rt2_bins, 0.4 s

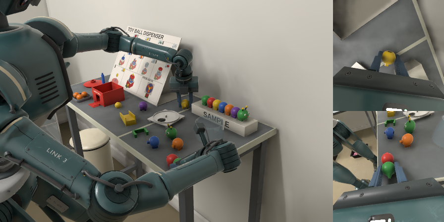R 438 -3 23, -51 68 -54, 80 60 1, 33. L 492 423 21, 4 21 -98, 99 -14 1, 34. Base. Camera 406 -790 574, 0 90 -43, 100 -3 -5

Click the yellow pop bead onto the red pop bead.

0 128 128 128 128 128 128 255 126 122 154 128 128 112 255 128 128 128
